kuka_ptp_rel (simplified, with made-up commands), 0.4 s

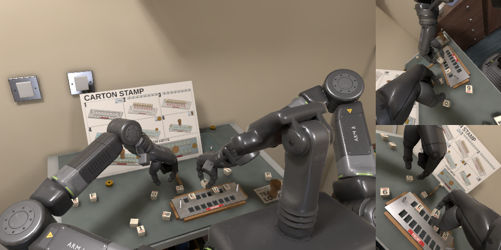R joints 139 22 -117 127 71 -59 98, 422 -11 82, 5 1 -100, 96 26 5, 9, tips 15 29 124, 16 62 126, 6 45 63, -10 42 56, -22 41 51. L joints 100 50 -74 108 113 -73 -28, 443 121 109, 1 0 -100, -7 100 0, 13, tips 15 -27 124, 15 -67 126, 6 -43 74, -10 -41 65, -22 -39 59. Torso joints 189. Base. Camera -206 332 723, 78 -34 -52, -38 -92 4

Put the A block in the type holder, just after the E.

R: PTP_REL {A1 -2.57, A2 -10.07, A3 -0.04, A4 -3.49, A5 1.02, A6 -7.86, A7 16.13}
R: GRIP(0.0)
L: PTP_REL {A1 0.16, A2 -0.13, A3 0.03, A4 0.01, A5 -0.01, A6 -0.07, A7 0.19}
L: GRIP(12.6)
